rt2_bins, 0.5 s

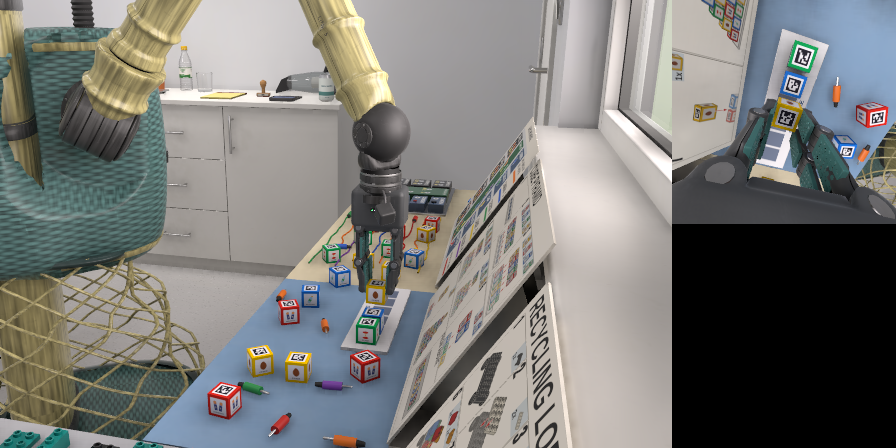R 475 -665 775, 0 -1 -100, -84 54 0, 29. Base. Camera 111 -1584 1168, 29 91 -29, 95 -30 0

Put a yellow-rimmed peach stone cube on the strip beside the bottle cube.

0 128 128 111 128 128 128 207 128 128 128
